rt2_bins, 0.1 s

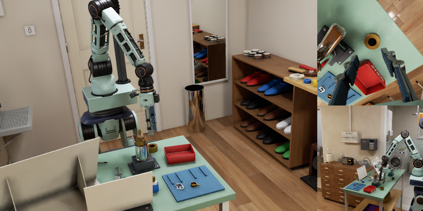R 422 136 120, 13 0 -99, -85 52 -12, 55. Base. Camera 1865 -289 838, -88 29 -37, 34 94 -8

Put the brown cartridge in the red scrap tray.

0 133 126 142 135 117 101 159 128 128 128
